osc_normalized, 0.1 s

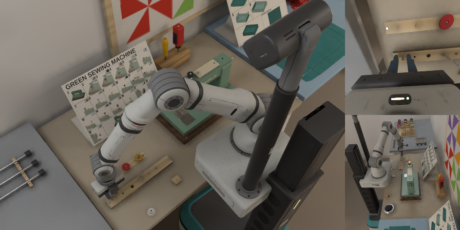R 246 527 828, 0 -1 -100, 7 -100 1, 23. Base. Camera -357 694 2079, 49 -37 -79, -60 -80 0

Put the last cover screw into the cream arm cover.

[-0.019, 0.002, -0.033, 0.000, 0.000, 0.000, 0.59, 0.000, 0.000, 0.000]
